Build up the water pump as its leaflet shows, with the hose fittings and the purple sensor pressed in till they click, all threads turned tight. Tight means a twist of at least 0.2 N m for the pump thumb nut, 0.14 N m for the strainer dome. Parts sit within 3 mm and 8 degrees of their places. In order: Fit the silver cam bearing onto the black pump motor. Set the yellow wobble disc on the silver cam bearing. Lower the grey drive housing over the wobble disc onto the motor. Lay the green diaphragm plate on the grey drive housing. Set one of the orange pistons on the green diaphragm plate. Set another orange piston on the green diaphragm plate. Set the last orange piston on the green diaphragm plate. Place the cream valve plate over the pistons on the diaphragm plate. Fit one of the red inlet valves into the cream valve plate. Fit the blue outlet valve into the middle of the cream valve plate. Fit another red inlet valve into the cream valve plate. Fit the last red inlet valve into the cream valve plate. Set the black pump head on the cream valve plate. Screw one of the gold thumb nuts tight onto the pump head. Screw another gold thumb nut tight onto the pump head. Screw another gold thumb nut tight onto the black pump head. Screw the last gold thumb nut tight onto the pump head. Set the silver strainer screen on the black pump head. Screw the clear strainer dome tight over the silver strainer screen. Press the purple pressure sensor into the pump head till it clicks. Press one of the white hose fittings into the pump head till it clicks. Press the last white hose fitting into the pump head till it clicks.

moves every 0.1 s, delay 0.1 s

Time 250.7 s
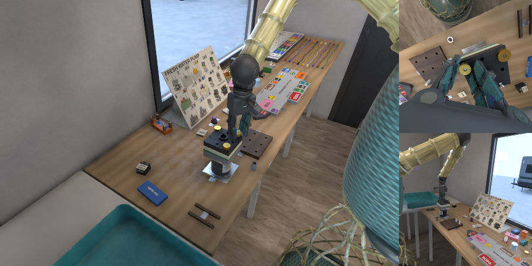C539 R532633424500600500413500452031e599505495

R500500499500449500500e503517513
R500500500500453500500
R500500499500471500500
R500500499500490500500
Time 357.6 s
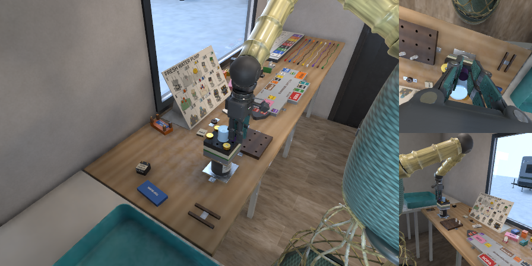C539 R530629413500600500443500418020e594513496

R500505500
R501506500
R501505499
R500505499
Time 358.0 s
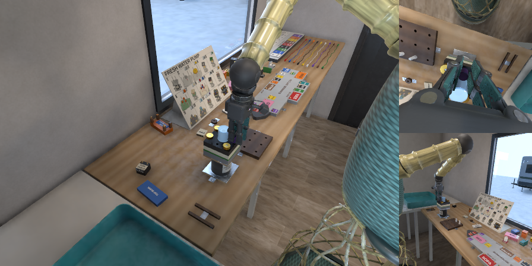C539 R530631413500600500443500418020e593514496

R500505500
R500506500
R500509500
R500511500499500499500
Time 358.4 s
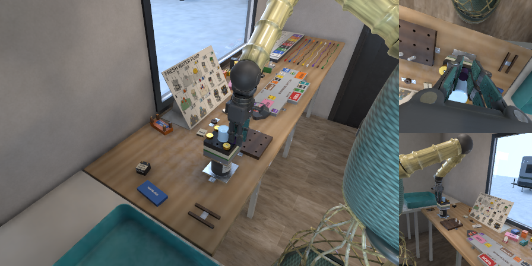C539 R530632413499600501443500418020e593514495

R500512500
R499500500500500500500
R499500500499500499500
hold
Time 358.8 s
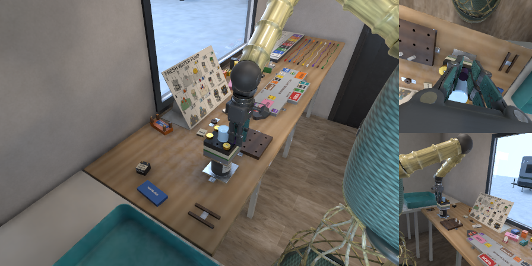C539 R530632413499600501443500418020e593514495

hold
R500500500500500500500
hold
hold
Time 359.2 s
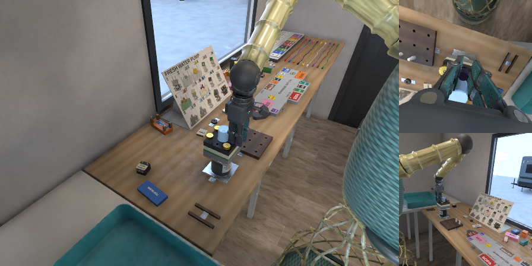C539 R530632413500600500443500418020e593514495

hold
R500498500
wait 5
R500500500
hold
hold
hold
R500500500500500500510
R500499500500500500508
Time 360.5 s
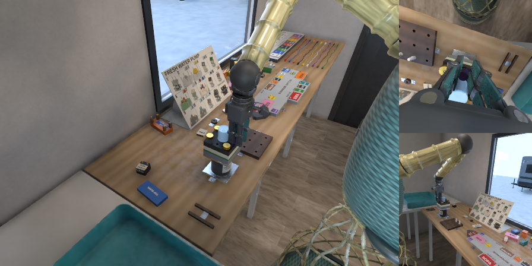C539 R530632413500600500443500418020e593514495

R500498500
hold
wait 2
R500499500
R500492499
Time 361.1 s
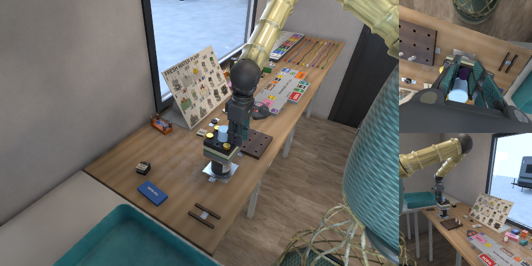C539 R530632413500600500443500418028e593514495

R500483500
R500474501e513489503
R501470506500501500500
R504476519500506499500
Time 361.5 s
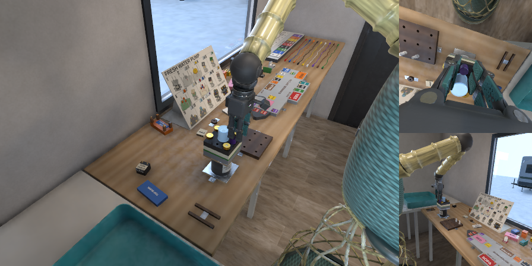C539 R530623414499600500443500418028e599509496

R507486534500513499500
R509498547500525500500e536498521
R511507554500535500500e538502522
R511519554500540500500e532504518
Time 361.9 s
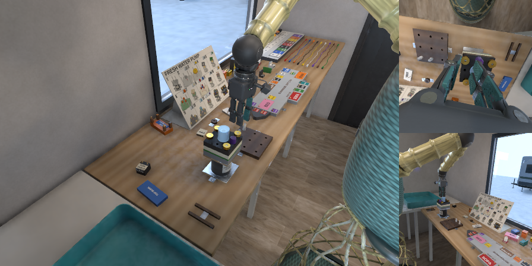C539 R533618427500600500427500432028e610507502

R510529550500542500500e523506514
R509537545501543500500e514510512
R509543541501542499500e507513510
R508546537501540499500e501515508
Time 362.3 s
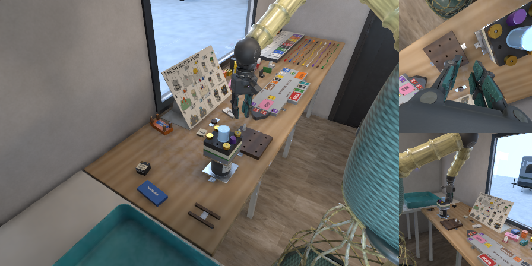C539 R537630450500600499401500489028e621510509

R506546532501537500500e497517507
R505547523501527500500e492520506
R503546516501517500500e488522505
R502541508501508500500e485521503
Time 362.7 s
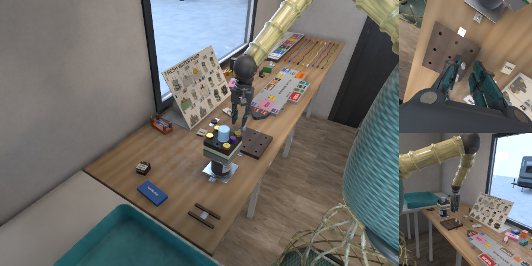C539 R540654465500600499410501544028e618521513

R501533502e486518502
R500523499
R500516499
R500510499
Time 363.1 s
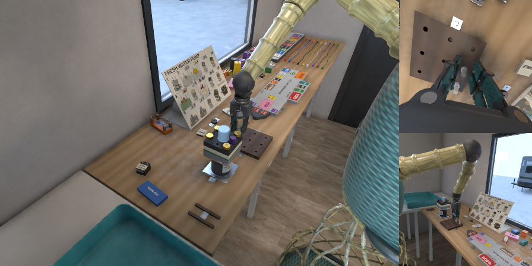C539 R541667467500600500412500548028e613528514

R500505499
hold
hold
hold
R500500500
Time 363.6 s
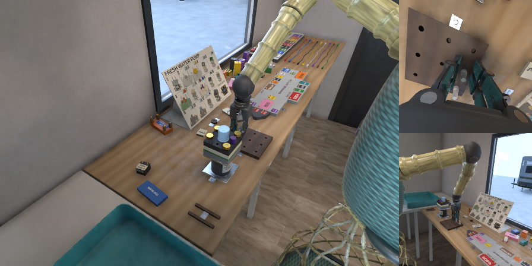C539 R541669466500600500412500548028e612528514

hold
hold
hold
R500500500500500500472
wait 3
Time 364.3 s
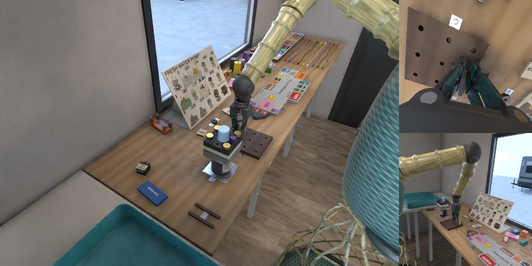C539 R541669467500600500412500548011e612528514

hold
hold
R500496499
R500491499
R499482500e510491501
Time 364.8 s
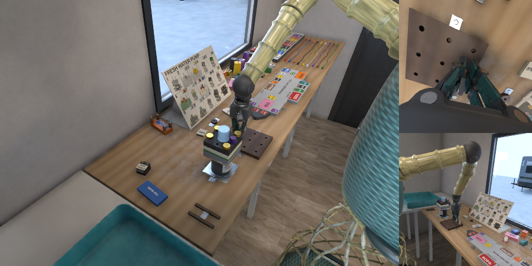C539 R541668466500600500412500548011e613528514

R500471499e515485501
R499458497500501500500e516476497
R495447492500502500500e517469494
R492442486500503500500e513468490
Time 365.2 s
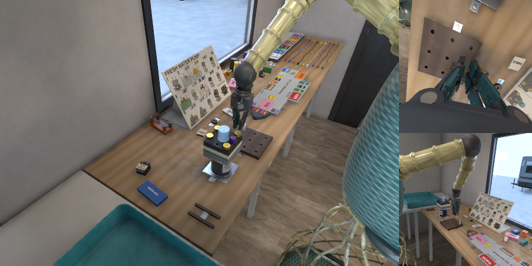C539 R540650465499600500413499549011e620517512

R489442480500503499500e507469487
R486446475500504499500e499471484
R482450469500504499500e492473482
R478456462499504500500e484476479
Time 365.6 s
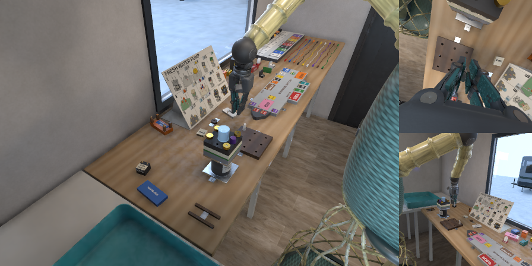C539 R534625454500600500416500554011e621504506

R475465456499504500500e476479475
R473475451500504500500e467484471
R472484447500504500500e461488469
R471491447500504500500e459492468
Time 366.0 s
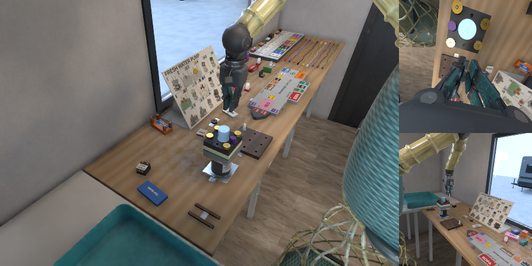C539 R524614436500600500419500558011e612497496

R472497448499503500500e459497468
R475504455499502501500e463501471
R480510464e468504476
R488519477499501500500e475509485
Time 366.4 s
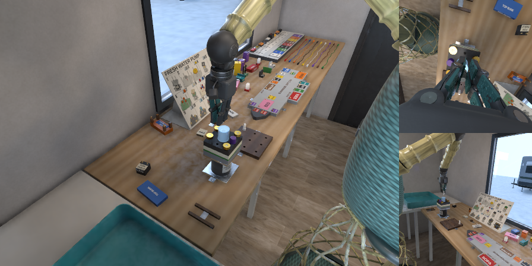C539 R513613414500600500421500562011e594495482

R495529491e481513493
R499530499500500501500e487514499
R501524501
R501515500
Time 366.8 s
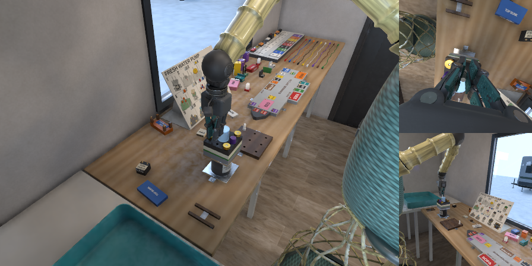C539 R511625410500600500422500562011e584500477

R500508500
R500504500
hold
hold
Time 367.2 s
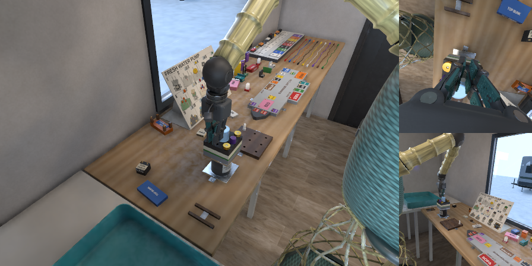C539 R511628410500600500422500562011e582502477

hold
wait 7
R501501499
R501502499
R500504499
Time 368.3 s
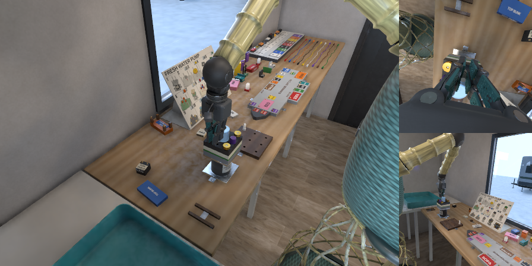C539 R511629410500600500422500562011e582502476

R500505500
R500506500
R500505500
R500505500
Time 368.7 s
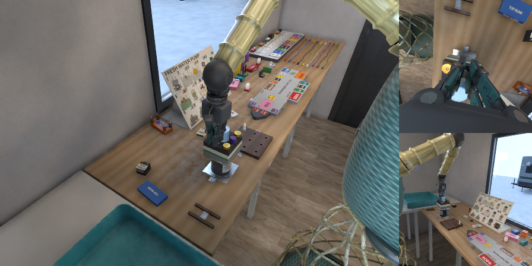C539 R511631410500600500422500562011e581502476

R500505500
R500506500
R500508500
R500511500
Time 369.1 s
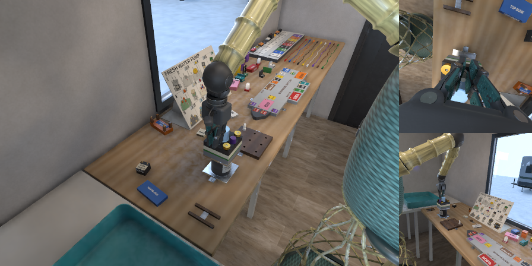C539 R511632410500600501422500562011e581503475

R500513500
R499501500500500500500
R500500500499500500500
hold
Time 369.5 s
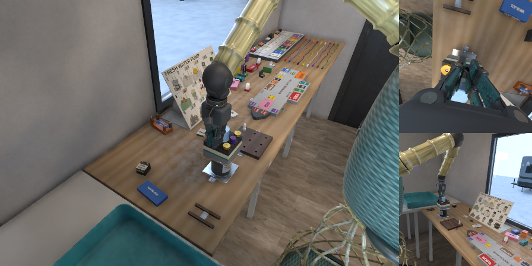C539 R511632410500600501422500562011e580502474

hold
hold
hold
R500499500
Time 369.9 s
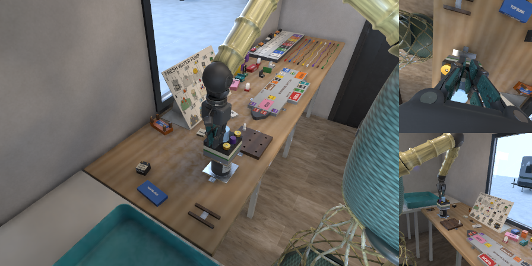C539 R511632410500600500422500562011e581502475

R500498500
R500497500500500500500
hold
hold
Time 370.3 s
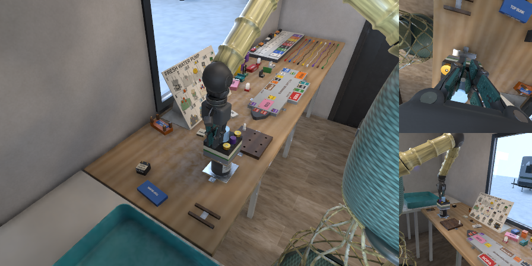C539 R511632410500600500422500562011e581502475

hold
hold
R500500500
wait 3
R500499500500500500510
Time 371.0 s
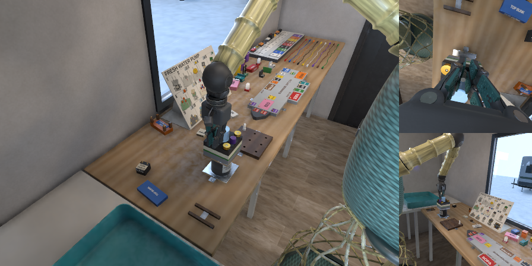C539 R511632410500600500422500562011e581502475

R500498500500500500508
hold
R501499500
hold
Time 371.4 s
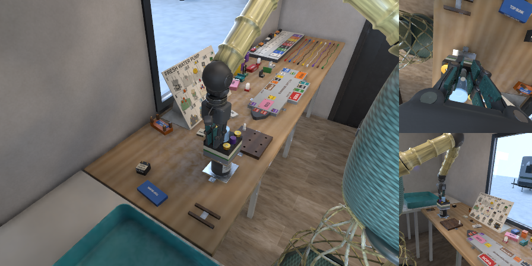C539 R511631410500600500422500562019e581502475

hold
R500496499
R500488499
R501480501
R503473505e516489507
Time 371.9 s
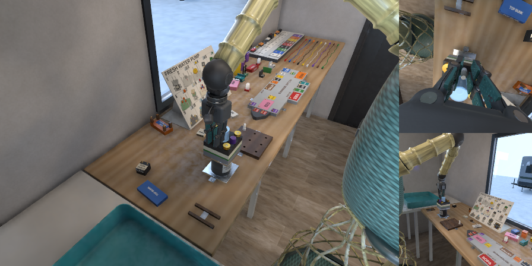C539 R511629410500600500422500562019e582501475

R507473513e523490514
R517482531e532492523
R525492545e540495531
R530501552e542500534
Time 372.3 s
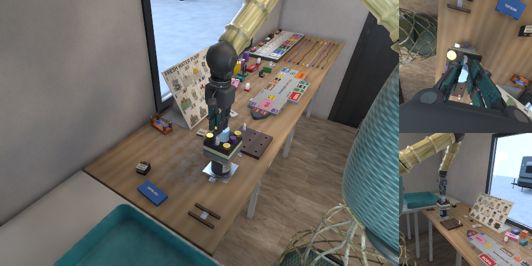C539 R516618420500600500422500562019e597496485

R531507554e543504534
R530514553e541508532
R530520552e537511529
R529525550e534514527
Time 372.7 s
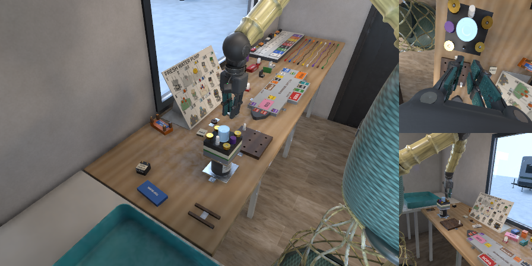C539 R528622441500600499422500562019e611498497

R528529549e531517525
R527533548e529519523
R526534546e526520521
R526535545e525521520
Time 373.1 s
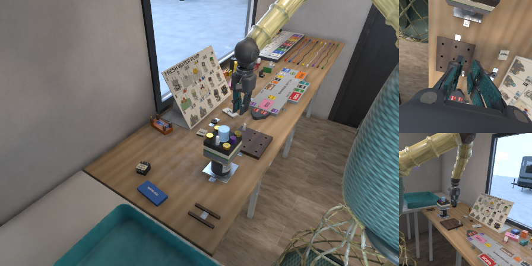C539 R540634463500600499422500562019e626506509

R524538542e521522518
R520542534e512524515
R513542524e502524511
R506540511
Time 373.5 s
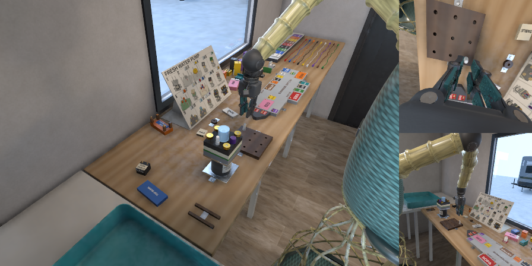C539 R551652482500600499422500562019e635516517

R501533502
R499523499
R500515499
R500509499
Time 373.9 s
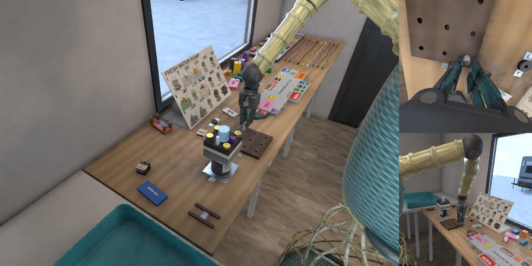C539 R552667485501600500422500562019e630524519

R500504499e500505502
hold
R500500500
hold
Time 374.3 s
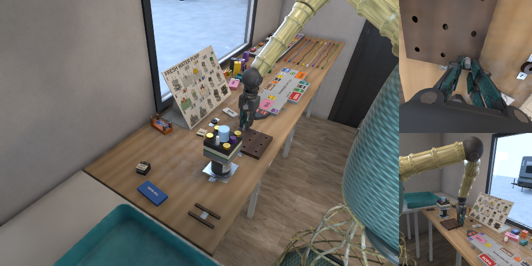C539 R552669485500600500422500562019e629526519

hold
hold
R500499499500500500481
hold
hold
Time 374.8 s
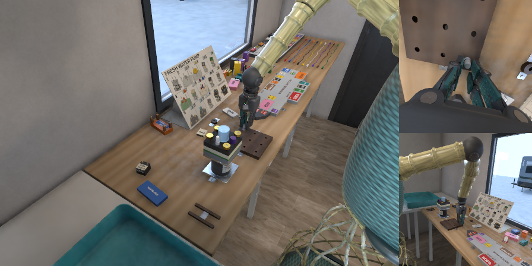C539 R552669484500600500422500562014e629526519

R500500500
R500498500
R500493500
R500483499
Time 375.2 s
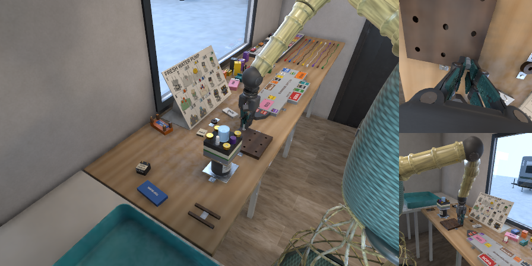C539 R552669485500600500422500562011e629526519

R499470498
R497459495500499500500e517479496
R493448488500498500500e517475494
R490445479500497500500e509471489
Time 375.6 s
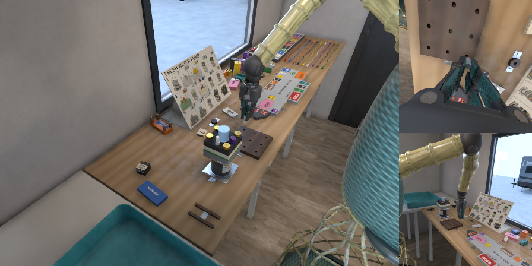C539 R552654483500600500421500562011e634519518

R484448469500496500500e497471485
R479454461499496499500e486475483
R476459457499496499500e479477481
R475463455500496500500e476479480
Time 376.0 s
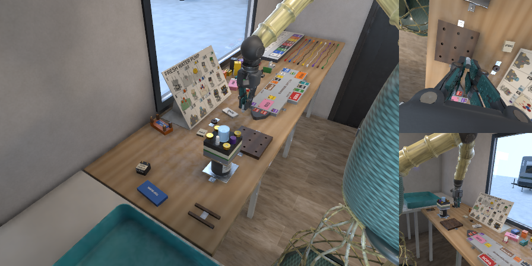C539 R543629466500600500417500556011e631503509

R475464453500496500500e474481479
R475467451499496500500e473482478
R475472451499496500500e470485476
R476482454499497500500e468490477
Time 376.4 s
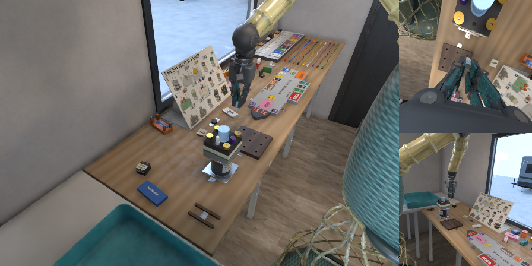C539 R534616447500600500414500552011e622497501

R480497462500498500500e468497481
R485513473
R493527486
R498532496499500501500
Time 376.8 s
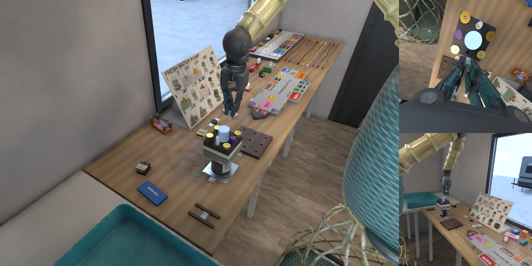C539 R526619432500600501413500549011e606495491

R501528500
R501518501e493510503
R500510500
R500505500
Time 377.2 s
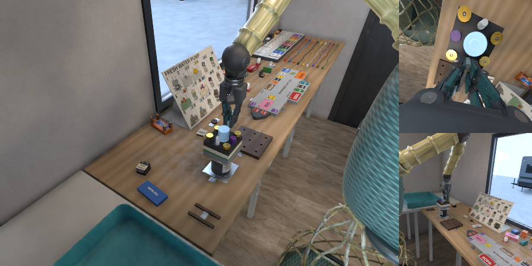C539 R526628432500600500413500549011e602499492

hold
hold
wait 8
R500501499
R500502499
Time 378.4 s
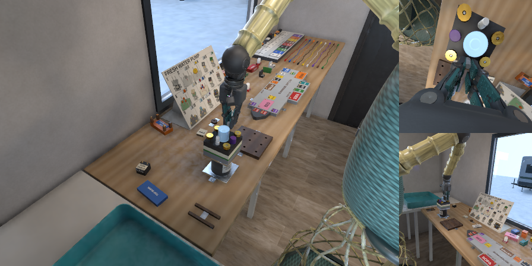C539 R526628432500600500413500549011e602500492

R500504500
R500505500
R500505500
R500505500
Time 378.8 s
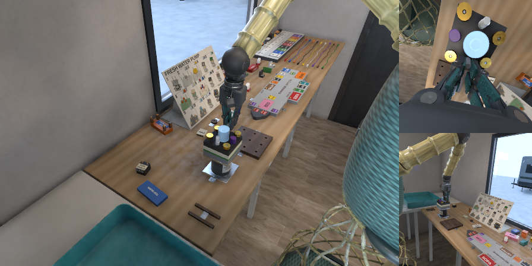C539 R526630432500600500413500549011e600501492

R500505499
R500505499
R500506500
R500508500
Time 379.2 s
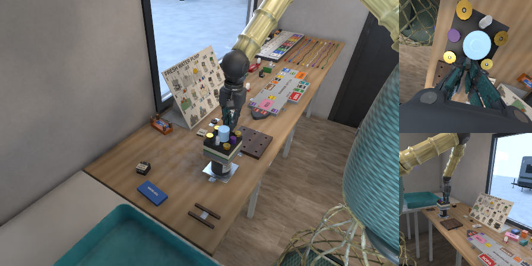C539 R526632432500600500413500549011e600501492

R500510500
R500512500
R500515500
R499501500
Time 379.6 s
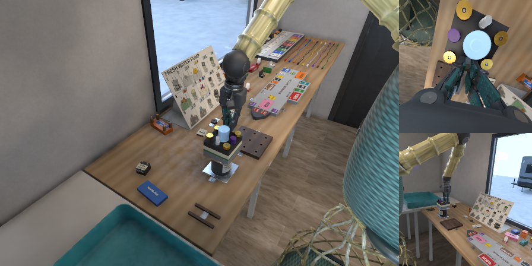C539 R526632432499600499413499549011e600501492

hold
hold
hold
R500500500500500500500
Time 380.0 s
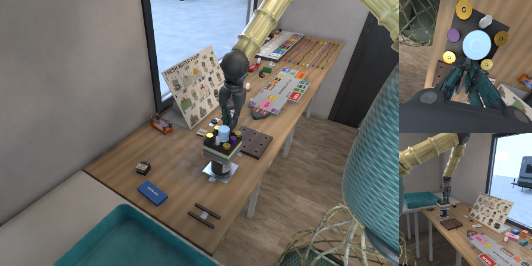C539 R526632432499600500413500549011e599501491

hold
R500499499
R500498499
R500497499
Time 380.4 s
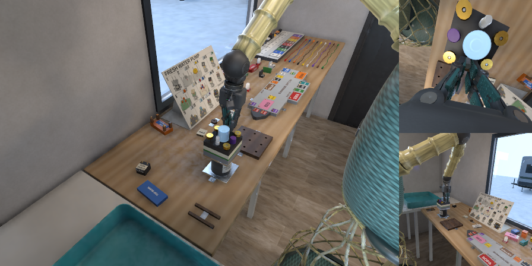C539 R526632432499600500413500549011e599501491

R500497499500500499500
hold
hold
hold
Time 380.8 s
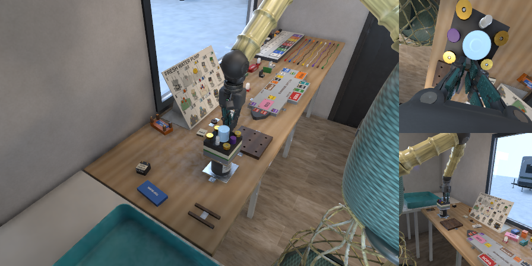C539 R526632432500600500413500549011e599500491

hold
R500500499500500500500
hold
hold
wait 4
